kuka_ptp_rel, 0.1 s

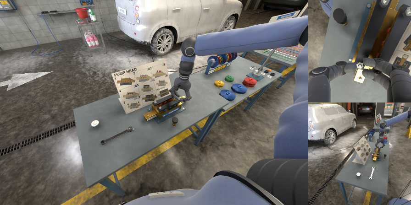R joints 110 54 -120 116 -73 4 117, 667 -352 105, 0 1 -100, 84 54 0, 14, tips 0 -19 158, 15 18 160, -15 18 160. Torso joints 720. Base. Head -15 46. Camera 134 -28 696, 67 -18 -72, -26 -97 0

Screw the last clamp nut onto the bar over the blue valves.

PTP_REL {A1 0.41, A2 -0.01, A3 -0.53, A4 0.11, A5 0.37, A6 -0.05, A7 -10.47}
